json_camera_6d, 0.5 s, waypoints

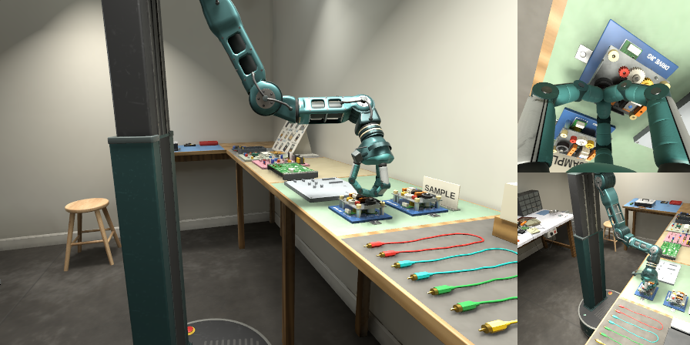R 305 64 808, 2 98 20, -25 -19 95, 1, tips 0 -10 137, 6 4 138, -8 4 139. Base. Camera 277, -2 -98 -20
{"arm": {"position": [0.305, 0.064, 0.808], "rotation": [-0.968, 0.069, -0.242, -0.251, -0.192, 0.949], "gripper": 0.001, "thumb": [0.000, -0.010, 0.137], "index": [0.006, 0.004, 0.138], "middle": [-0.008, 0.004, 0.139]}, "base": [0.000, 0.000, 0.000]}

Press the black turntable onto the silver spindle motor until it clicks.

{"arm": {"position": [0.305, 0.080, 0.810], "rotation": [-0.965, 0.071, -0.252, -0.261, -0.190, 0.946], "gripper": 0.000, "thumb": [0.000, -0.007, 0.137], "index": [0.001, 0.001, 0.134], "middle": [-0.001, 0.001, 0.135]}, "base": [0.000, 0.000, 0.000]}
